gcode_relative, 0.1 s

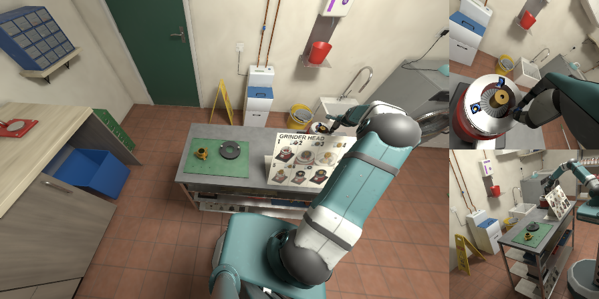R 725 -236 160, 0 0 -100, 94 -35 0, 2, tips 15 34 124, 16 58 126, 6 44 68. Base. Camera 9 193 796, 55 15 -82, 27 -96 0

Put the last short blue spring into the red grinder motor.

G91 G1 X0.0 Y0.0 Z0.0 A0.0 B0.0 C0.0 S5.4
M100 (thumb) 0.7 -2.5 0.0
M100 (index) 0.3 2.5 0.0
